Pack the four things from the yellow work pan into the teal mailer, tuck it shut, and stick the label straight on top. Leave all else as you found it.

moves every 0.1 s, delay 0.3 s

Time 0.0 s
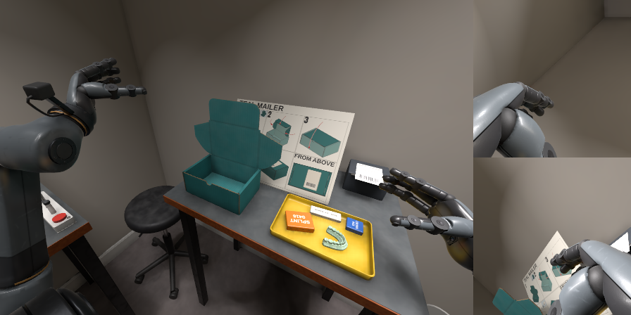C530 R577559315413489548550483585096t517487622i529606624m506607625r482607621e577627211 L436513362564485575574536444096t517513622i529394624m506393625r482393621e408610279 E531530

hold
Rm500498500
Rm500481499r501490501
Rm500456486r504458495
Ri500499500m500444464r505437468
Rm500457457r504448448
Rm500481468r501475453
Rm500495486
Rm500498494r500500492
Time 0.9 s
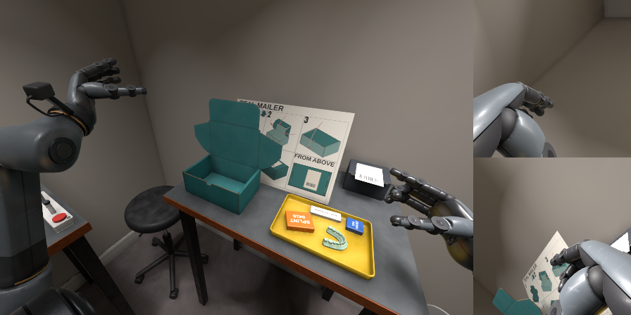C530 R577559315413489548550483585073t517487622i529605624m506549593r487544592e577627211 L436513362564485575574536444096t517513622i529394624m506393625r482393621e408610279 E531530

Rm500500495
Lm500502500
Lm500519499r501511502
Lm500544486r504542495
Li500501500m500556464r505563468
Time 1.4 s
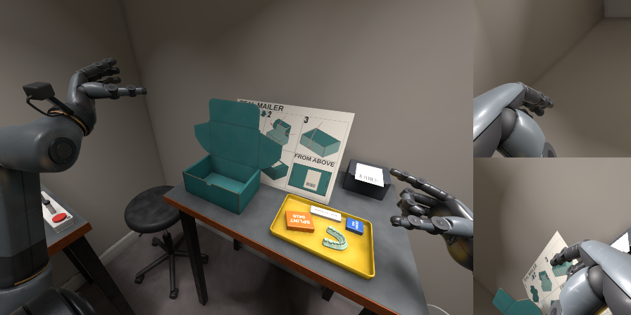C530 R577559315413489548550483585071t517487622i529605624m506544576r487540567e577627211 L436513362564485575574536444096t517513622i529394624m506393625r482393621e408610279 E531530

Lm500543457r504553450
Lm500519468r501525456
Lm500505486
Lm500501494r500501493
Lm500500495r500500495
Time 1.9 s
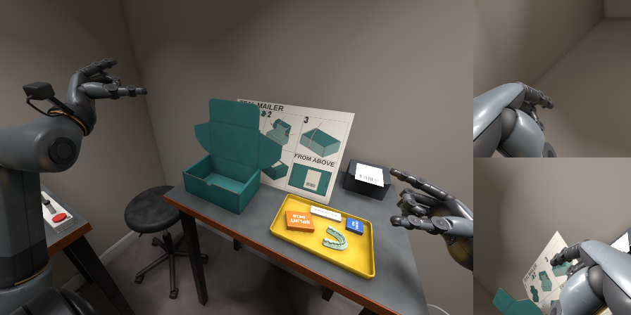C530 R577559315413489548550483585071t517487622i529605624m506544575r487540567e577627211 L436513362564485575574536444072t517513622i529395624m506454587r487459583e408610279 E531530

R500499500 L500499500r500499496
R500496500e500497500 L500496500m500500498e500497500
R500493500e500493500 L500493500e500493500
R500490500e499489499 L500490500e500489499
R500487500e499486499 L500487499e500486499
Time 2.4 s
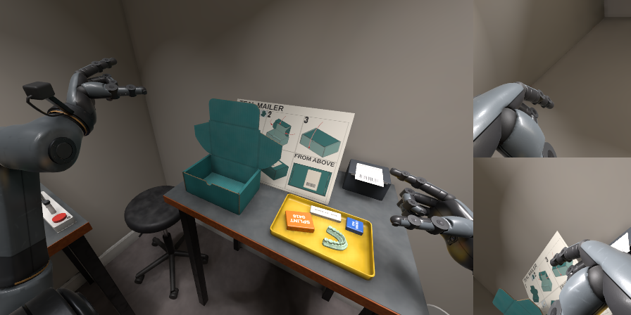C530 R577558315413489548550483585071t517487622i529605624m506544575r487540567e577627211 L436512362564485575574536444071t517513622i529395624m506456575r487460567e408610279 E531530

R500483499e499483500 L500483499e500483499
R500480499e500480500 L500480500e500480501
R500477500e502478501 L500477500e499477502
R500474500e504477502 L500474500e498475504
R500475500e502478501 L500475500e499476503
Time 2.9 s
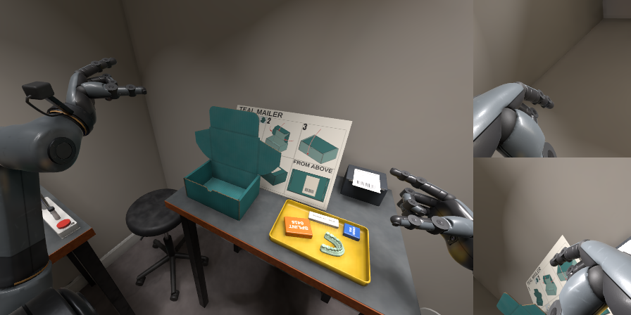C530 R577558315413489548550483585071t517487622i529605624m506544575r487540567e577628211 L436512362564485575574536444071t517513622i529395624m506456575r487460567e408611279 E531530

R500477500e501478500 L500477500e500478501
R500478500e500479500 L500478500e500479501
R500478500e500479500 L500478500e500479501
R500479500e500479500 L500479500e500479500
R500479500e500479500 L500479500e500479500
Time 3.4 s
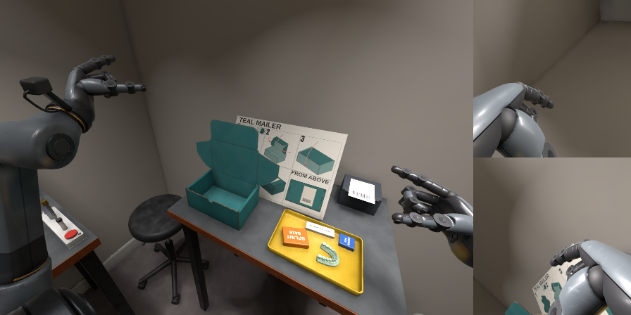C530 R577557315413489548550483585071t517487622i529605624m506544575r487540567e578628211 L436511362564485575574536444071t517513622i529395624m506456575r487460567e407610280 E531530

R500480500e499480500 L500480499e500480499
R500481500e499480500 L500481499e501481499
R500480500e500480500 L500480500e500480500
R500479500e500480500 L501479500e500479501
R500479500e500480500 L500480500e500480500
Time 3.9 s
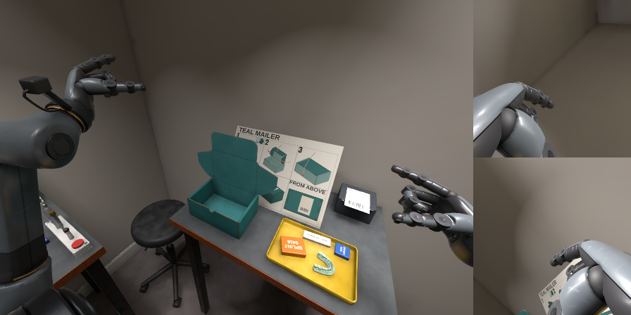C530 R577557315413489548550483585071t517487622i529605624m506544575r487540567e578627211 L436511362564485575574536444071t517513622i529395624m506456575r487460567e407609280 E531530

R500480499e499480499 L500480500e500480499
R500480499e499480499 L500480500e500480499
R500481500e499480499 L500480500e501480499
R500479500e500479500 L500479500e500479500
R500478500e500479500 L500478500e500479500
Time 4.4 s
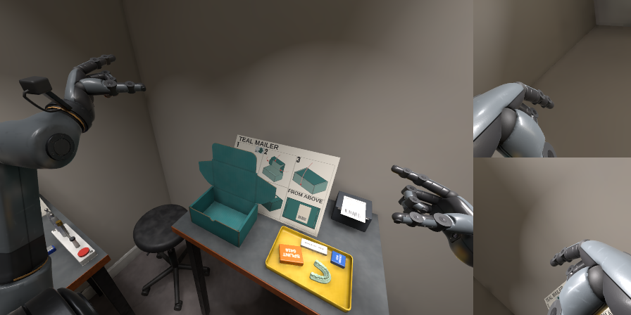C530 R577557315413489548550483585071t517487622i529605624m506544575r487540567e578627211 L436511362564485575574536444071t517513622i529395624m506456575r487460567e407609281 E531530

R500479500e500479500 L500479500e500479500
R500479500e500479500 L500479500e500479500
R500479500e500479500 L500479500e500479500
R500478500e501479500 L500478499e500479501
R500479500e500479500 L500479499e500480500
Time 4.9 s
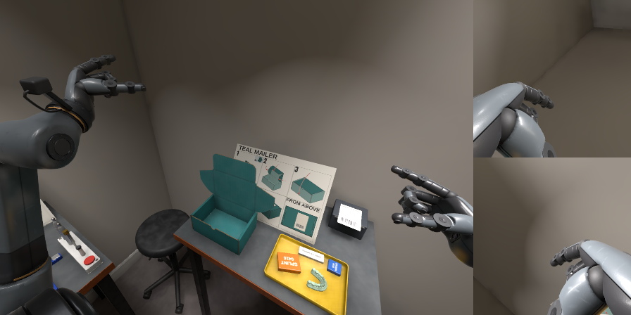C530 R577557315413489548550483585071t517487622i529605624m506544575r487540567e578627211 L436511362564485575574536444071t517513622i529395624m506456575r487460567e407609281 E531530

R500480500e499480500 L500480500e501480499
R500480500e499480500 L500480500e500480499
R500479500e500479500 L500479500e500479500
R500478499e500479500 L500479500e500479500
R500479499e500479500 L500479500e500479500
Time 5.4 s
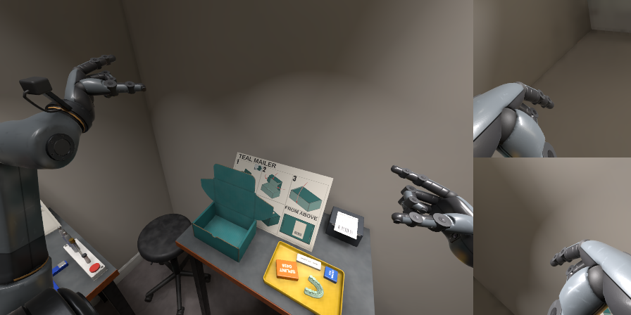C530 R577557315413489548550483585071t517487622i529605624m506544575r487540567e578628211 L436511362564485575574536444071t517513622i529395624m506456575r487460567e407610281 E531530

R500480500e499480500 L500480500e500480499
R500480500e500479500 L500479500e500480500
R500479500e500479500 L500479500e500479500
R500478500e500479500 L500478500e500479500
R500479500e500479500 L500479499e500479500
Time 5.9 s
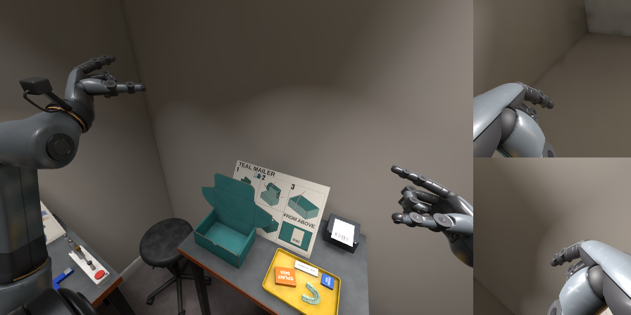C530 R577557315413489548550483585071t517487622i529605624m506544575r487540567e578628211 L436511362564485575574536444071t517513622i529395624m506456575r487460567e407610280 E531530

R500479500e500479500 L500479499e500480500
R500480500e500479500 L500480500e500480500
R500481500e499480499 L500481500e501481499
R500484500e497481498 L500484500e502483496
R500488500e496484498 L501488500e502486495
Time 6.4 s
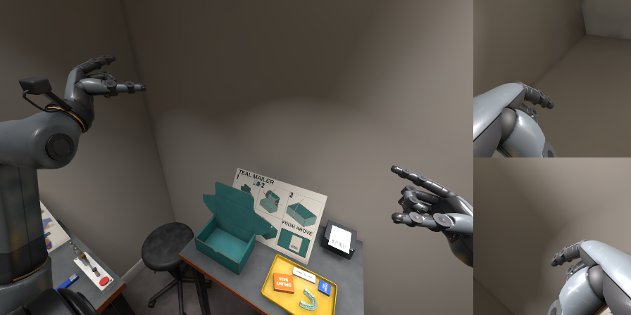C530 R577557315413489548550483585071t517487622i529605624m506544575r487540567e578627211 L436511362564485575574536444071t517513622i529395624m506456575r487460567e407609281 E531530

R500492499e497489499 L501491500e501491497
R501495499e499495500 L500494500e500495500
R501497500e501498500
L500499500
hold
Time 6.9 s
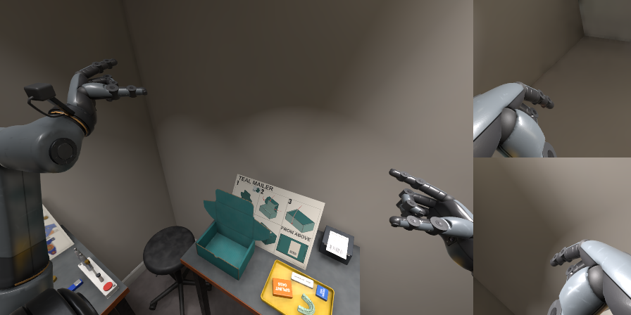C530 R577559315413489548550483585071t517487622i529605624m506544575r487540567e577628211 L436513362564485575574536444071t517513622i529395624m506456575r487460567e408611279 E531530

hold
hold
B500500503
B500500509
B500500519
B500500528
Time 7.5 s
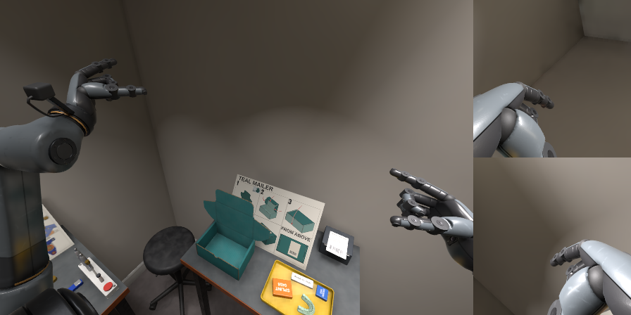C530 R577559315413489548550483585071t517487622i529605624m506544575r487540567e577627211 L436513362564485575574536444071t517513622i529395624m506456575r487460567e408610279 E531530

R498499501 L498500500 B500500537
L497500499 B500500544
B500500552
R499500500 B500500558
B500500564
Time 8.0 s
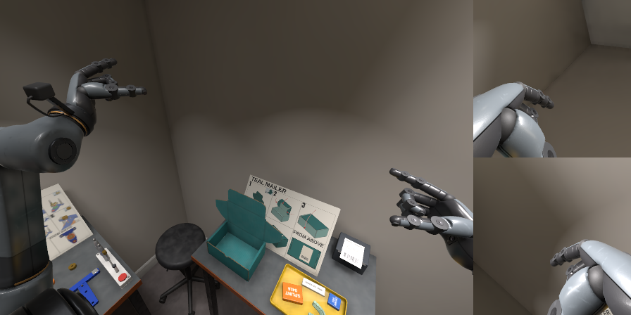C530 R577559315413489548550483585071t517487622i529605624m506544575r487540567e577627209 L436513362564485575574536444071t517513622i529395624m506456575r487460567e409610280 E531530

B500500569
L499500500 B500500574
B500500578
B500500581
L499499499 B500500583
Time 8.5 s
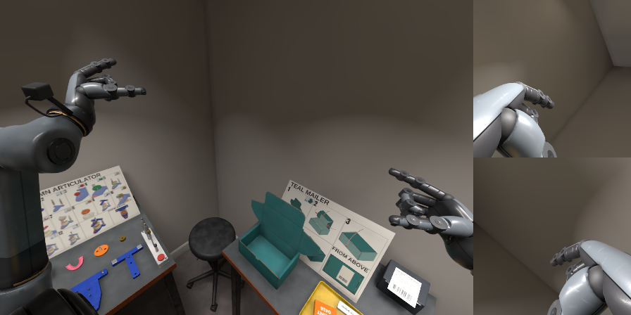C530 R576559315413489548550483585071t517487622i529605624m506544575r487540567e577627211 L435513362564485575574536444071t517513622i529395624m506456575r487460567e408610279 E531530

B500500584
B500500585
B500500584
B500500582
B500500579
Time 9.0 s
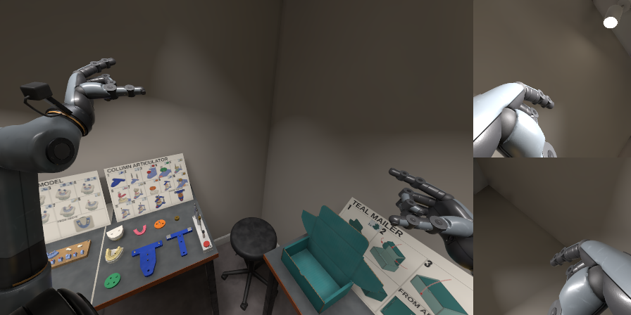C530 R576559315413489548550483585071t517487622i529605624m506544575r487540567e577627211 L435513362564485575574536444071t517513622i529395624m506456575r487460567e408610279 E531530

B500500576
B500500571
B500500566
B500500559
L501500500 B500500553
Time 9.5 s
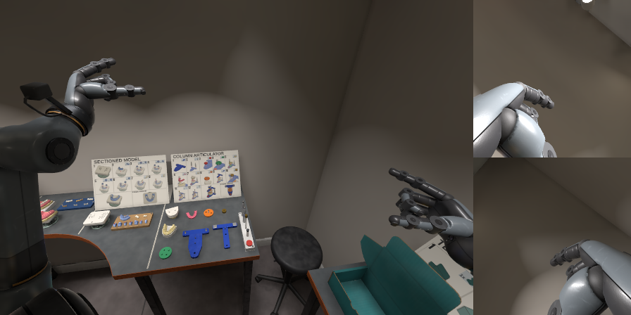C530 R576559315413489548550483585071t517487622i529605624m506544575r487540567e577627208 L435513362564485575574536444071t517513622i529395624m506456575r487460567e410610281 E531530

B500500545
R501500499 B500500538
L502499500 B500500529
B500500521
B500500512
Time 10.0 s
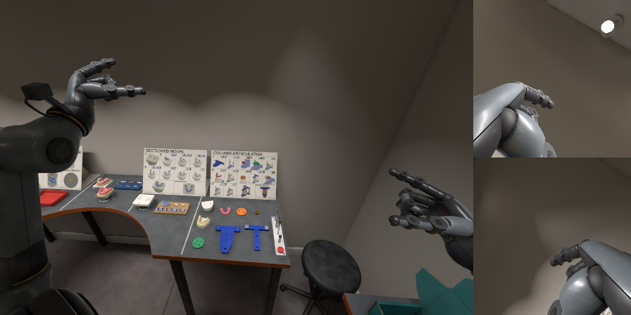C530 R576559315413489548550483585071t517487622i529605624m506544575r487540567e577627211 L435513362564485575574536444071t517513622i529395624m506456575r487460567e408610279 E531530

R502500499 L502500500 B502500505
B509500500
B521500499
B534500499
B546500500
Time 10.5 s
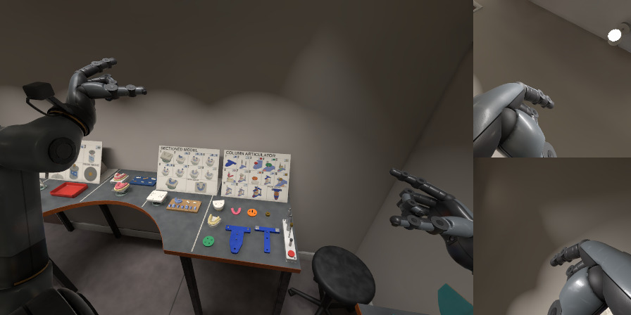C530 R577558315413489548550483585071t517487622i529605624m506544575r487540567e577627211 L436513362564485575574536444071t517513622i529395624m506456575r487460567e408610279 E531530

B555500500
B561500500
B564500500
B563500500
B559500500
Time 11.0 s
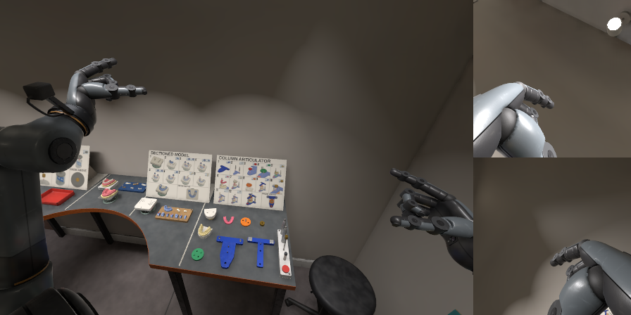C530 R577559315413489548550483585071t517487622i529605624m506544575r487540567e577627210 L436513362564485575574536444071t517513622i529395624m506456575r487460567e408610279 E531530

B553500500
B543500500
B532500500
B519500500
B507500499
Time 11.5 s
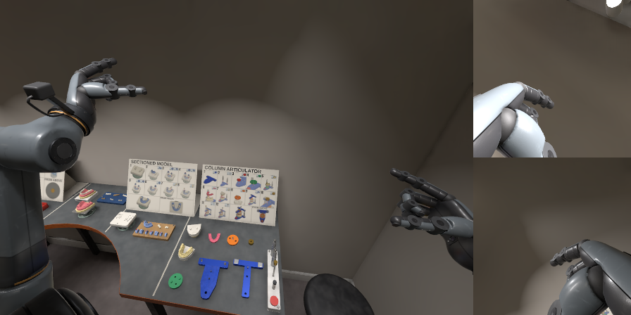C530 R577559315413489548550483585071t517487622i529605624m506544575r487540567e575627208 L436513362564486575574536444071t517513622i529395624m506456575r487460567e406610276 E531530

B500500494
B499500486
B499500476
B500500466
L505501504 B500500458
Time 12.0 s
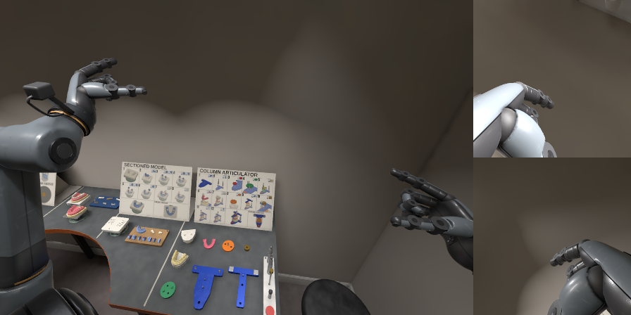C530 R577559315413489548549483585071t517487622i529605624m506544575r487540567e577627211 L436513362564485575574536444071t517513622i529395624m506456575r487460567e408610279 E531530

R503501500 B500500451
B500500445
B500500439
L500499498 B500500433
B500500428
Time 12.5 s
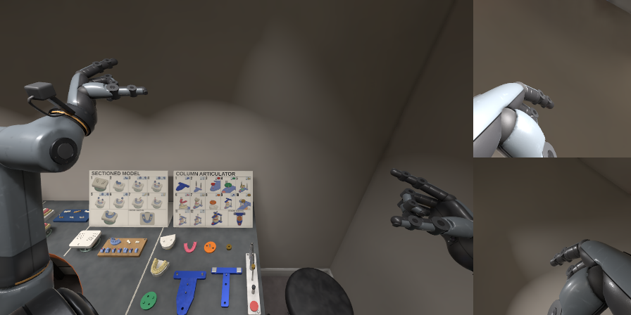C530 R577559314413489548550483585071t517487622i529605624m506544575r487540567e577627210 L436513363564485575574536444071t517513622i529395624m506456575r487460567e408610279 E531530

B500500424
B500500420
B500500417
R501499498 B500500415
B500500416
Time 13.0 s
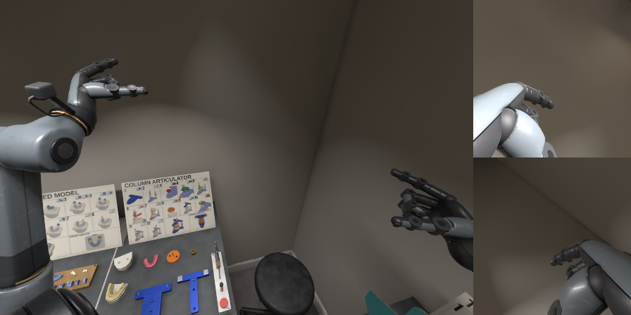C530 R577559314413489548550483585071t517487622i529605624m506544575r487540567e577627212 L436513363564485575574536444071t517513622i529395624m506456575r487460567e406610276 E531530

L500500500 B500500416
B500500417
B500500419
B500500423
B500500427
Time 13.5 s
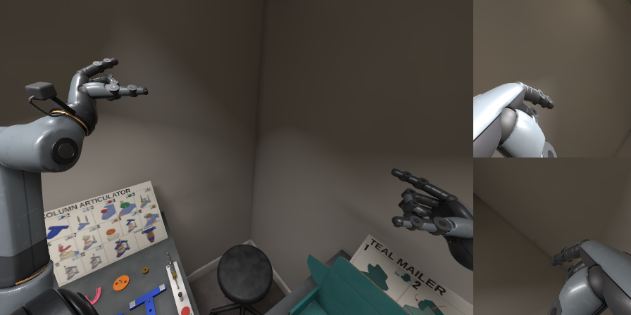C530 R577559314413489548550483585071t517487622i529605624m506544575r487540567e577627210 L436513363564485575574536444071t517513622i529395624m506456575r487460567e408610279 E531530

R499500499 B500500431
B500500437
B500500444
B500500451
L499500499 B500500458
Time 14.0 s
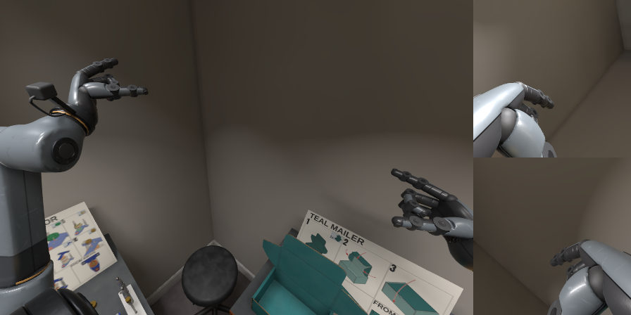C530 R577559314413489548550483585071t517487622i529605624m506544575r487540567e577627212 L436513363564485575574536444071t517513622i529395624m506456575r487460567e406610277 E531530

R499500500 L498500499 B500500466
B500500475
R499499501 B500500484
R498499501 L498500500 B500500492
hold
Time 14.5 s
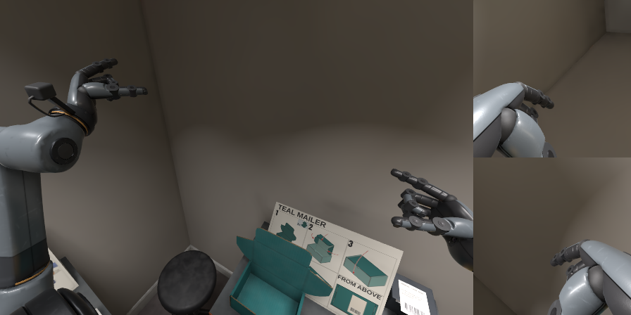C530 R577559314413489548550483585071t517487622i529605624m506544575r487540567e577627210 L436513363564485575574536444071t517513622i529395624m506456575r487460567e408610279 E531530

hold
R500500500
hold
hold
hold
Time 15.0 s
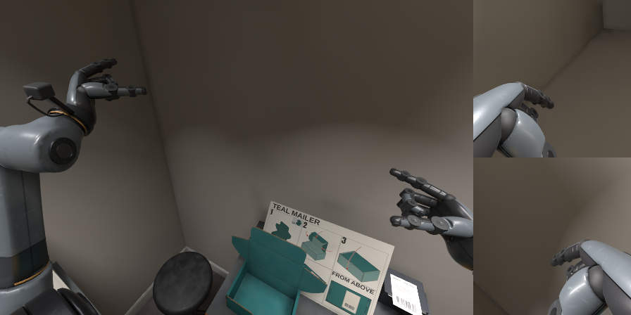C530 R577559315413489548550483585071t517487622i529605624m506544575r487540567e577627211 L436513362564485575574536444071t517513622i529395624m506456575r487460567e408610279 E531530

hold
E496503
E477516
E445538
E412561
E388577
E383580
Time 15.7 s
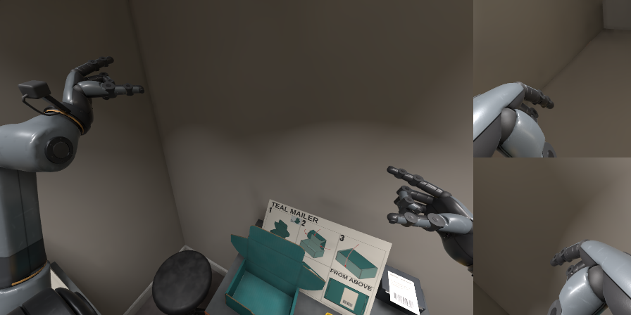C532 R572558318411489544546483587071t517487622i529605624m506544575r487540567e578627214 L429512359560485578577536447071t517513622i529395624m506456575r487460567e406609275 E528532

E396571
E427550
hold
hold
hold
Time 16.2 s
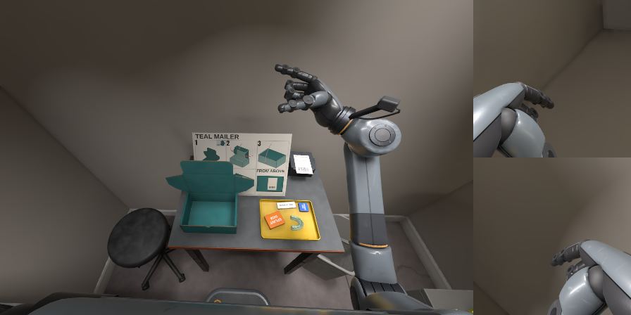C552 R519550345401489496498483599071t517487622i529605624m506544575r487540567e574619256 L374504312515485598593536491071t517513622i529395624m506456575r487460567e394602226 E499552

hold
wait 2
Ri500499501 Li500501501
Rt500506502i499489502 L501503501500503497500t500494502i499511502
Rt500511502i498483502 L502507502500507493500t500489502i498517502
Rt500512501i499486500 L503512504500513486500t500488501i499514500
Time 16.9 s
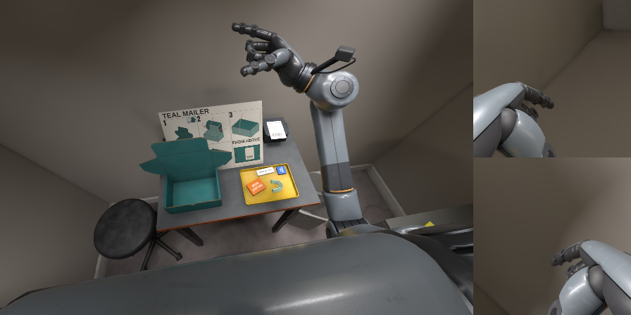C557 R503549348402489482484483597071t517487622i529605624m506544575r487540567e570617268 L364503295501485599593536504071t517513622i529395624m506456575r487460567e396600213 E491557

Rt500512500i499491499 L505517505499518480500t500488500i499509499
Rt500510500i499491500 L507522507497522475500t500490500i499509500
Rt500512500i499488500 L508525508496523472500t500488500i499512500
Rt500513500i500495500 L509526508494523469500t500487500i499512500
Rt500510500i500495500 L509527509492522469500t500489500i499512500
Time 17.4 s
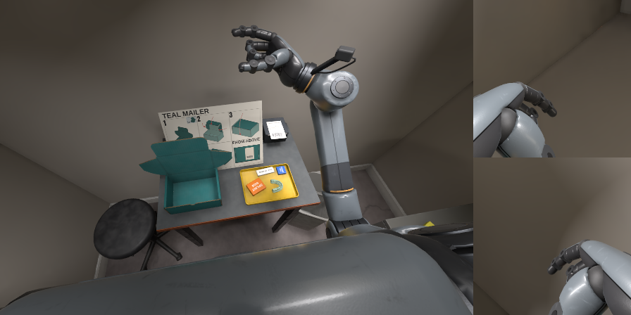C557 R503549348402489482484483597047t517502624i527587625m506544575r487540567e570617268 L367509297519483597598513483047t517498624i527413625m506456575r487460567e397601212 E491557

Rt500501500i500495500 L509528509490520469500t500491500i500505500
Rt501511499i499482497m500500498r500500497 L510529509488518469500t500493500i500505500
Rt499500500i500499500m500499500r500500499 L511529508485516469500t500501500i500502500
Rt500501500i500501500m500500501 L511530508484514470500t500494499i499512498m500500499r500500498e494494498
Rt500498500i501508501r500500502 L511531508482512470500t500499500i500501500m500500501r500500499e494494498
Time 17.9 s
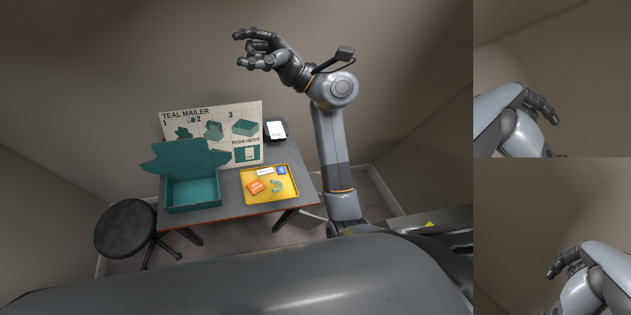C557 R503549348402489482484483597029t517514624i526575625m506544575r487540567e570617268 L373523301544476586574456449024t517482624i526429625m506456575r487460567e397601212 E491557

Rr500500501 L511531508481511471500t500498500i500499500m500500501
L511532508479510471500t500498500m500500501r500500501
L511533507477508472500
L511534507476506474500i500499500
L511534507475504475500
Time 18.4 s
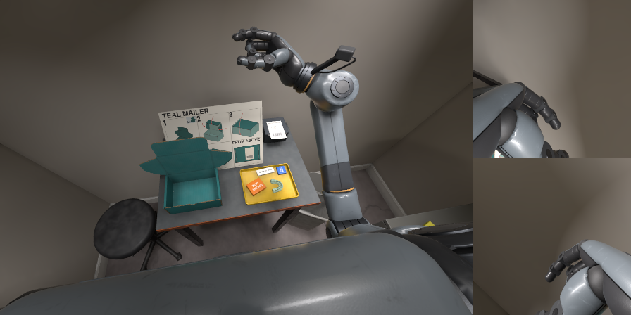C557 R503548348402489482484483597026t517517624i526575625m506544575r487540567e570617268 L378538305550474583529415456018t517479624i525433625m506456575r487460566e395598210 E491557

L512535508473502475500
L512536508472501476500
L512537508472500478500
L511537507471499479500
L511538507470497480500
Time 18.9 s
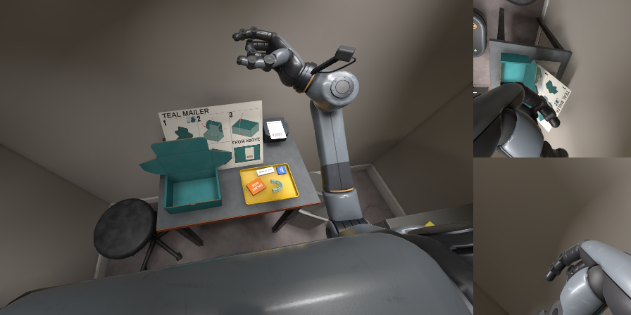C557 R503549348402489482484483597026t517517623i526575625m506544575r487540567e570617268 L384556309548487587478402498017t517477623i526431625m506456575r487460567e391593209 E491557

L511539508469496481500e493493510
L512540508469495483500
L512541509469494484500
L512542509468493485500
L511543509468492486500
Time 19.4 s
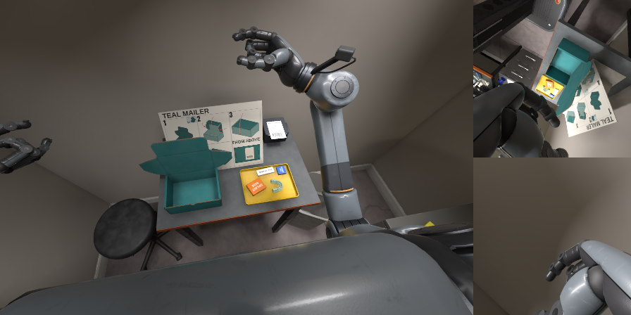C557 R503549348402489482484483597026t517517623i526575625m506544575r487540567e570617268 L391581314545521587440435547017t517477623i526431625m506456575r487460567e386587213 E491557

L511543509468491487500
L511544509468490488500
L511544510468489489500
L511544510469489490500e505510525
L510540509472489492500e507512523
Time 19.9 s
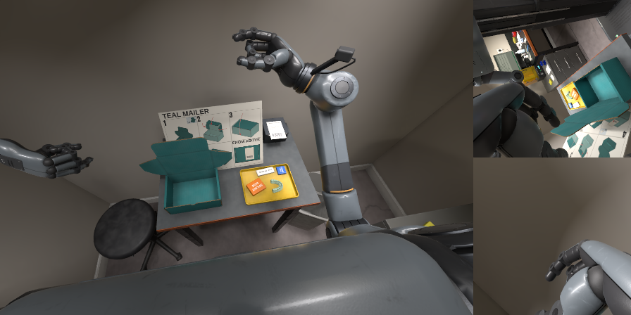C557 R503549348402489482484483597026t517517623i526575625m506544575r487540567e570617268 L397605318544556570421488560017t517477623i526431625m506456575r487460567e383586223 E491557

L509534508476490494500
L506525505483493496500
L504516503490495498500
L502507501495497499500
hold
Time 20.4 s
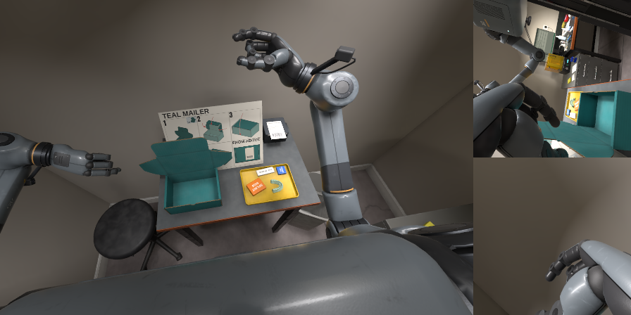C557 R503549348402489482484483597026t517517623i526575625m506544575r487540567e570617267 L403627322545578543413529539017t517477623i526431625m506456575r487460567e386591234 E491557

hold
L500500500
hold
R500500500499500501500
R499500499497499502500
R498499499495499503500
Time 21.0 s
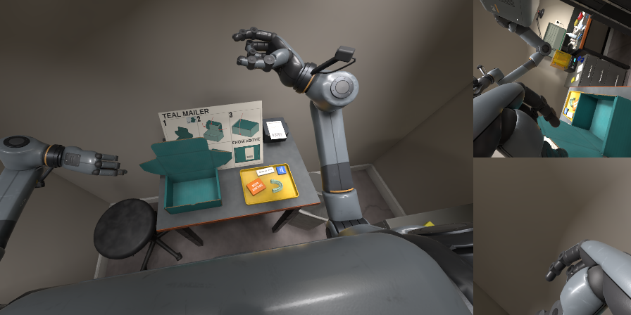C557 R503549348402489482484483597026t517517623i526575625m506544575r487540567e570617268 L403630322545580539412532534017t517477623i526431625m506456575r487460567e386591235 E491557

R497499499492498505500e504500498
R496499498489497507500
R495499498486497508500e504500496
R494499498483496510500e505500495
R494500499480496512500e506501494
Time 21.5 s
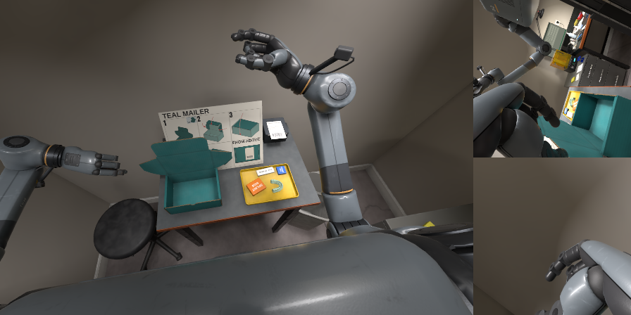C557 R502548347404481481482491598026t517517623i526575625m506544575r487540567e570618267 L403630322545580539412532534017t517477623i526431625m506456575r487460567e386591235 E491557

R496503502477496514500e505502492
R497508506474497516500e505502490
R500513511471499518500e505502487
R504519515468500520500e504502484
R506524516466501522500e505502483
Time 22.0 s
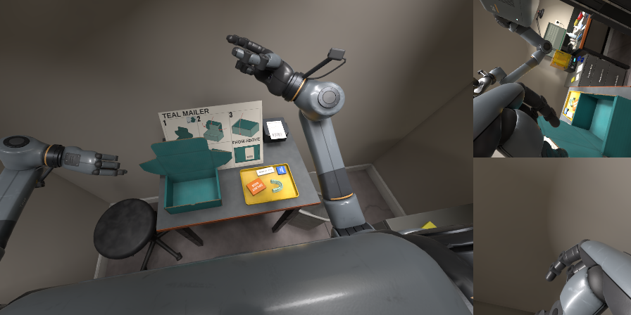C557 R500548348412454486474522594026t517517623i526575625m506544575r487540567e573618264 L403630322545580539412532534017t517477623i526431625m506456575r487460567e386591235 E491557

R507530517464502524500e505502482
R509535516463502526500e505501481
R510540514463503528500e506500480
R511545511463504530500e506500480
R512548508463505532500e506500480
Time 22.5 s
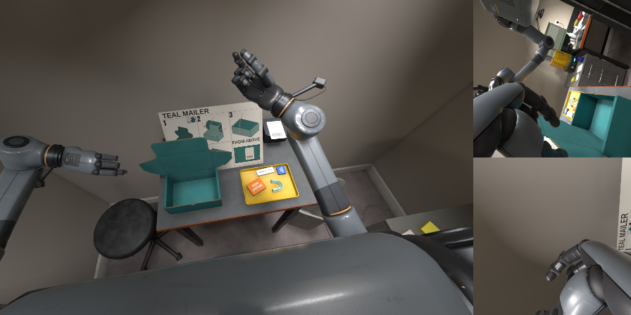C557 R504561358442425531454562564026t517517623i526575625m506544575r487540567e575619254 L403630322545580539412532534017t517477623i526431625m506456575r487460567e386591235 E491557

R513552503464506533500
R513555499465507534500
R514558494467509534500e507497479
R517562490468512535500e504497477
R518563485470514535500e503497477
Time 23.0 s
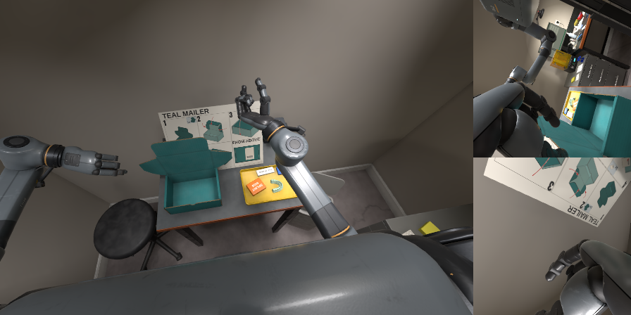C557 R511585363485438577424557531026t517517623i526575625m506544575r487540567e577619245 L403630322545580539412532534017t517477623i526431625m506456575r487460567e386591235 E491557

R518563479473516534500e504496478
R517560474476518533500e504495478
R516556471479519532500e502494478
R515552468481519531500e501494479
R514547466484520529500e501494480
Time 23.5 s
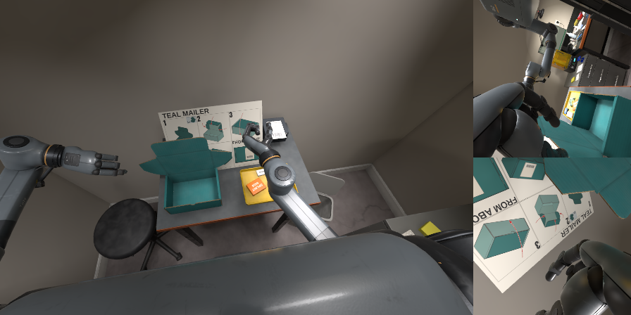C557 R523622355534499594406511534026t517517623i526575625m506544575r487540567e580617231 L403630322545580539412532534017t517477623i526431625m506456575r487460567e386591235 E491557

R513543465487520527500e500494481
R511537465490519525500e500494482
R509532466492519523500e500495483
R509528468493518520500e499495485
R508524470495516517500e499495487
